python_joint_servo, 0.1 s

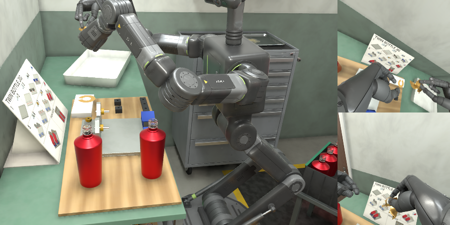R joints 89 31 -32 93 62 -85 50, 580 -127 446, 25 55 -80, 95 2 31, 0, tips 15 39 124, 16 53 125, 6 44 72, -10 41 64, -21 39 58. L joints 105 29 -61 82 95 -74 109, 554 0 439, -7 -93 -36, -80 -16 57, 6, tips 15 -32 124, 16 -62 125, 6 -44 74, -10 -41 66, -21 -39 60. Torso joints 249. Base. Camera 554 1194 762, -21 -86 -46, -98 21 5
right.servo_j([1.552, 0.537, -0.553, 1.616, 1.077, -1.482, 0.872])
right.gripper.move(0.000)
right.move_thumb(0.015, 0.039, 0.124)
right.move_index(0.016, 0.053, 0.125)
right.move_middle(0.006, 0.044, 0.072)
right.move_ring(-0.010, 0.041, 0.064)
right.move_little(-0.021, 0.039, 0.058)
left.servo_j([1.827, 0.506, -1.064, 1.435, 1.654, -1.293, 1.895])
left.gripper.move(0.006)
left.move_thumb(0.015, -0.032, 0.124)
left.move_index(0.016, -0.062, 0.125)
left.move_middle(0.006, -0.044, 0.074)
left.move_ring(-0.010, -0.041, 0.066)
left.move_little(-0.021, -0.039, 0.060)
torso.move(0.249)
base.move(0.000, 0.000, 0.000)

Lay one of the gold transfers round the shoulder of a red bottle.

right.servo_j([1.646, 0.502, -0.635, 1.545, 1.049, -1.588, 0.838])
right.move_index(0.016, 0.052, 0.125)
left.servo_j([1.786, 0.541, -1.058, 1.521, 1.579, -1.204, 1.821])
left.move_index(0.015, -0.062, 0.125)
